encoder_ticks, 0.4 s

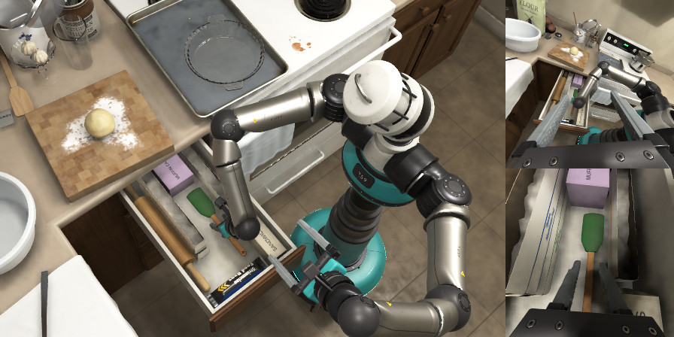R joints 85 29 -126 98 70 -85 -13, 371 -230 33, 0 -54 -84, -100 0 0, 36. L joints 106 41 -67 70 -36 91 -18, 414 66 549, -13 -86 -49, -89 -12 44, 80. Torso joints 208. Camera 744 295 1585, -32 -34 -88, -78 63 4
3020,2380,616,3158,2845,1084,1897,36,3256,2518,1287,2845,1638,3079,1842,80,208

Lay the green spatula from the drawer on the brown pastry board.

3007,2378,613,3149,2833,1095,1900,36,3256,2518,1287,2845,1638,3079,1843,80,208
